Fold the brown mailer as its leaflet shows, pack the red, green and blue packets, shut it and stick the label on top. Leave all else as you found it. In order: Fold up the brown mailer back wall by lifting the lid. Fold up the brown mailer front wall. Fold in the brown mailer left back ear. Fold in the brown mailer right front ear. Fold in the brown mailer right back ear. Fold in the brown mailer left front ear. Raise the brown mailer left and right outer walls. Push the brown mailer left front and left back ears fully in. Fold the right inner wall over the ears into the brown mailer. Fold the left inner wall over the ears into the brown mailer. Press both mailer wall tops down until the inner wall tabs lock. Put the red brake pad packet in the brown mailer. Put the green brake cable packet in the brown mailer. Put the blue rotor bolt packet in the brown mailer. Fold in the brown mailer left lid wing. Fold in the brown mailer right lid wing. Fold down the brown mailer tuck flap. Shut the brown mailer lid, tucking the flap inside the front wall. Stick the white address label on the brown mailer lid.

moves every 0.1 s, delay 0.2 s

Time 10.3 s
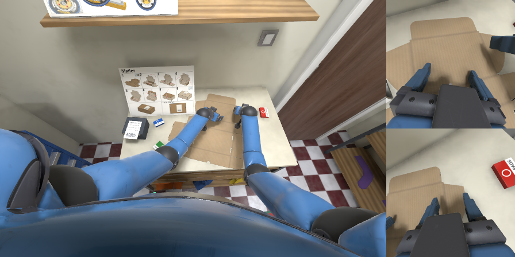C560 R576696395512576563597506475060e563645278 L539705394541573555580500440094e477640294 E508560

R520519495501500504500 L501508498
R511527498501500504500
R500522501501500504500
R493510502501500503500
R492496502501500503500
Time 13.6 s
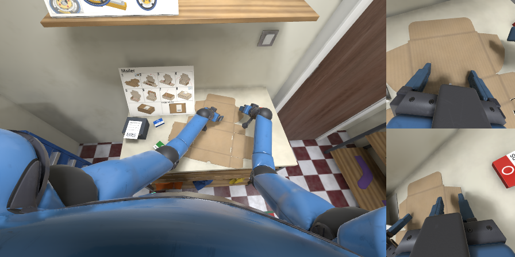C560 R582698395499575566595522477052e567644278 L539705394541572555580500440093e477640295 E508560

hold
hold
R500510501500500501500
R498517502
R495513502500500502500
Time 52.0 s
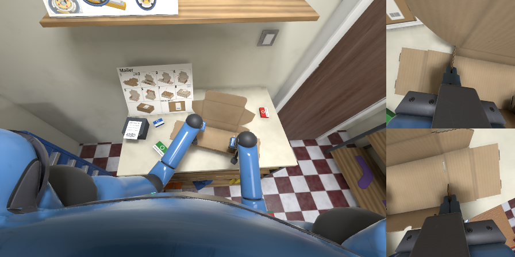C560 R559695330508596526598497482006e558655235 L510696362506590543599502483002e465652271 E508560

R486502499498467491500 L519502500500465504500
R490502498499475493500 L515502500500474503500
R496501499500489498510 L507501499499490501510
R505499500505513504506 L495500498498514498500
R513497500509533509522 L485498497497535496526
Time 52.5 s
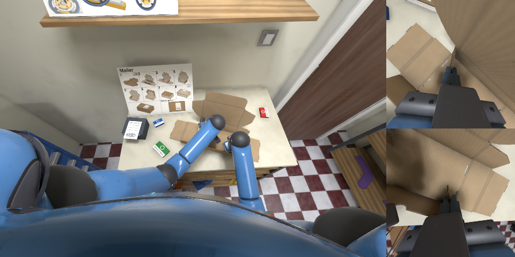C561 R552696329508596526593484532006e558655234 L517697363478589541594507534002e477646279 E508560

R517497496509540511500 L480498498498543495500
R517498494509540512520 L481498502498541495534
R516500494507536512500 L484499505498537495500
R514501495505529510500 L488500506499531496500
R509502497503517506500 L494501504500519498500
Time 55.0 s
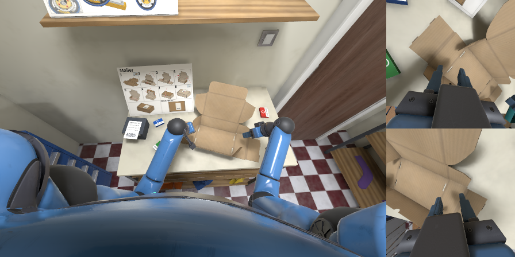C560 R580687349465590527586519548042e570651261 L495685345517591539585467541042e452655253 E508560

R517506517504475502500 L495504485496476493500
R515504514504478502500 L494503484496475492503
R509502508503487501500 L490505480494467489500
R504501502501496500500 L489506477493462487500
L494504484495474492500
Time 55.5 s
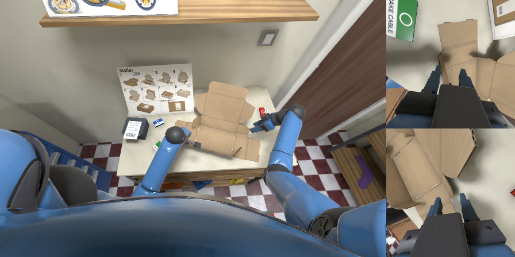C561 R588689358451586515556518581045e580641277 L490687336512592537543462582045e448655245 E508560

L499501493
L501500498500499500500
R501502499
R500503499 L502503500
R495511500502500499500 L503512504
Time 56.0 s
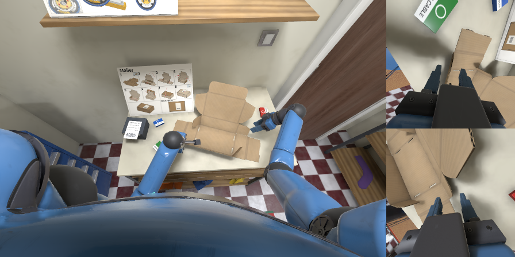C560 R588690358452586515556518581045e581641278 L488688332510593536520463591045e446654242 E508560

R489520501503500499500 L504521508
R487524501504500499500 L504525509
R488522501504500499460 L504523509499501500460
R492513498502500499460 L504513507496503502460
R497502493501500500460 L504503506494508504460
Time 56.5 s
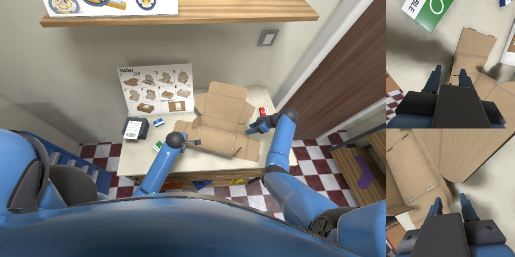C560 R583699359453586519556512582045e577644275 L489698337510593535521464591045e448655245 E508560

R496496484501500500461 L505497509496520508500
R491496476500504500500 L507496512499533511500
R487497477499521498500 L511495513502542513469
R485500480498538495500 L514495512503545513500
R486500487499538495500 L513498507503538511500
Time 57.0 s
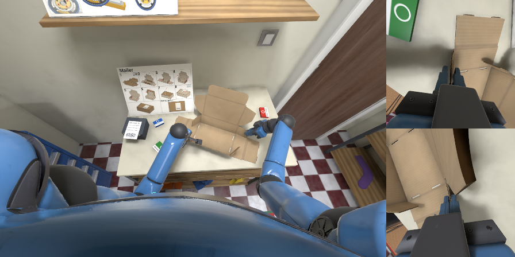C560 R578698351458587525567511574002e570650262 L492697343508596527566475571007e454655256 E508560

R488501492499530497500 L511500504502529508500
R490501495499526497500 L510500503502524508500
R491501496499525497500 L511500503502523508500
R490501497499524498500 L512500502502524507500
R489501498499523498500 L512500500503524507500
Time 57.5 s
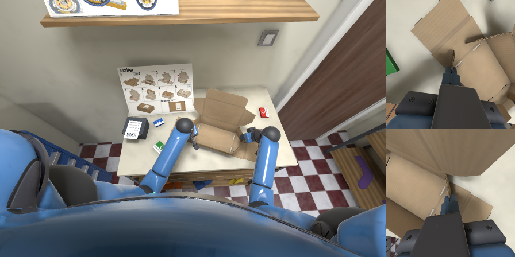C560 R572697347486590542597505522002e561654244 L499696346508596526597486521002e457654261 E508560

R488501498498523498500 L512500499504523507500
R488501498498523498500 L512500500503523507500
R488501500498523498500 L513501499503523506500
R487502502498523498500 L513501498504523506500
R487502503498522498500 L513501497504524506500
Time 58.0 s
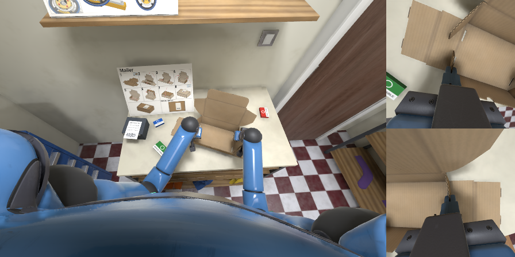C560 R566697347511590542597500474002e558655241 L504695346508597525597499475002e459654264 E508560

R486502503497523498500 L514501496504525506500
R485502506496529498500 L515502493505529507500
R484502508496533497500 L517502492505533508500
R486502506497524498500 L514503494504525505500
R492501501497509500510 L509502499504511501510
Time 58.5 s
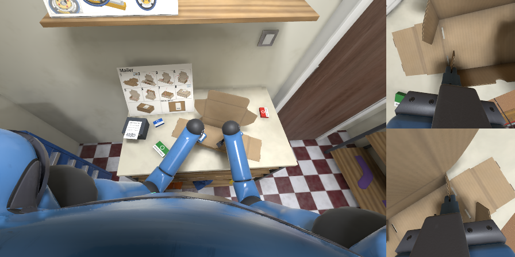C560 R560697351537589527567494426002e554653255 L509696342506597524569514429002e460653264 E508560

R501500493497485504500 L502500504505487493500
R508499487498463506526 L496498508506466486526
R514498487499456506500 L490498507505459484500
R519497491500458505519 L486498504502461485517
R518499495501463504500 L486499503501465486500
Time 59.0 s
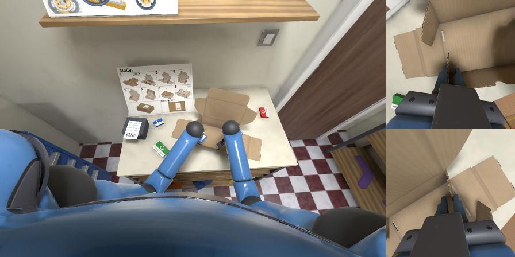C560 R562696348522590536588498452028e557654246 L507695344510594532588507453028e458654260 E508560

R515501498501468503500 L488500502500470488500
R510501499500481502500 L492501501500482493500
R504501499500494501500
hold
R501501498
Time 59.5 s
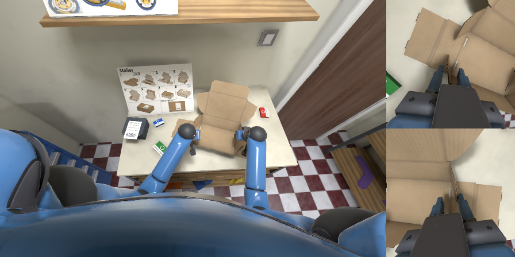C561 R568695347499590543600503496036e559655242 L501695345511593536599490495036e455655256 E508560

L501501498
hold
hold
R504483490499499500500 L497481497494501502500
R508467481498499500507 L492465497490502503508
R517472478495501501500 L483472507490507503500
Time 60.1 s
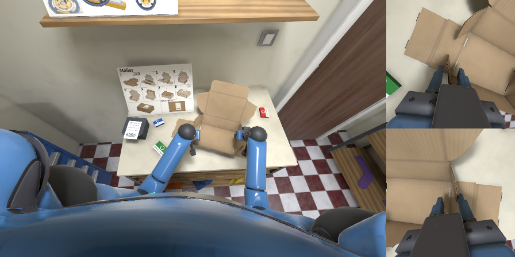C561 R568695346499591542600503496036e559655242 L501694345510593535599491494036e456654258 E508560

R527486479490502502517 L473489519490513504517
R538499480485504503500 L466502530491516504500
R545510481482506503523 L464510535491518503519
R542520484482505503500 L466518532491517503500
R535528486483503502500 L471525525491513503500
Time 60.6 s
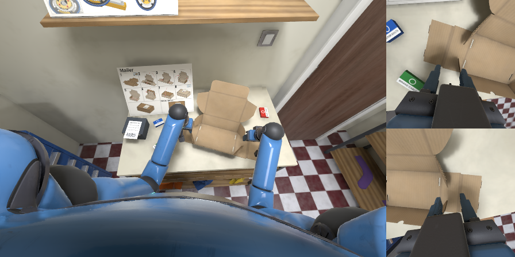C560 R582685336497596526600505491059e562654248 L487686355509598516597495475059e459651275 E508560

R525537489485502502500 L478536515491508504500
R516541492488501501500 L485541507491504505500
R509527495493500500500 L492528502494502503500
R503509498
L501501498
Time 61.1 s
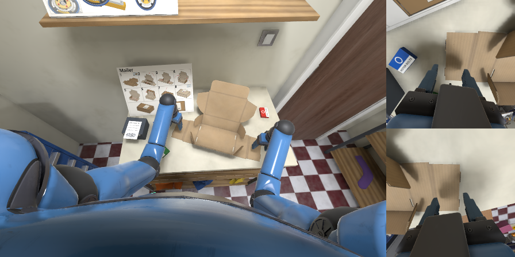C560 R595703330494600499599506486060e568652257 L474703365505600496591494459060e458646288 E508560

hold
hold
hold
R503507503501501501500 L507506505
R504513505501502501500 L513511510501501501500
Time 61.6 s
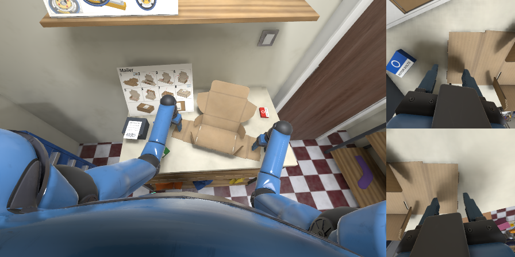C560 R596703330494600499599505486060e568652257 L474704365505600495591494459060e458647288 E508560

R502512504 L512510506
R498509502 L508507500
R495505501 L507503497
R493503501 L508501496
R492503501 L507501497
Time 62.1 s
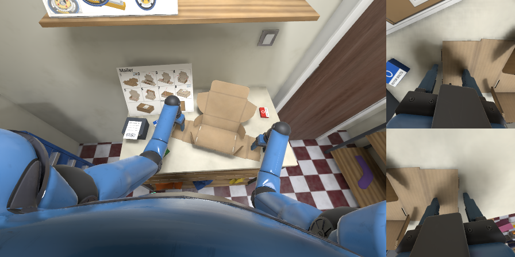C561 R596708332494600500599506484061e568651258 L478708368504600496591495458060e460645291 E508560

R494502501501500501500 L505501499501500499500
R497501501508500501500 L504500499507499495500
R498499500517501501500 L503498499514499490500
R498497499523501501500 L503496497519499488500
R497495499526501501500 L503494497521498486500
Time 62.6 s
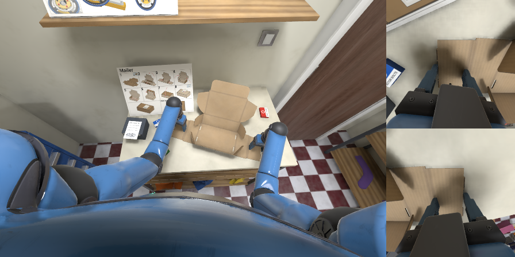C561 R593707332495600508598506484061e565653251 L481707367508600504591494458061e459648283 E508560

R497494501528502500500 L505493498523498485500
R496492502527503500500 L507492499523498485500
R494488502518502502500 L508488497514499489500
R492485502508501504500 L511484496504499493500
R489484506503507506500 L515484498499493494500
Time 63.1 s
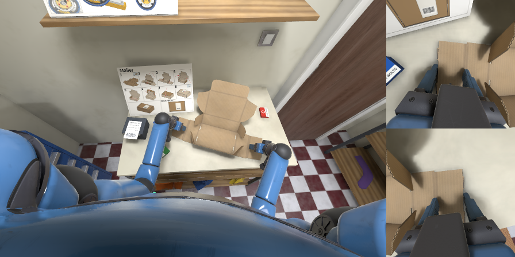C560 R593703333498586552598513483062e556655232 L482703368530586542590488459062e453654262 E508560

R488486508501512507483 L517485499498487493482
R491488508501509507500 L515487501498491493500
R496490506502503506460 L511490502498498494460
R499496504501500504460 L506496502499500497460
R501502501500499502460 L502502500499500499460
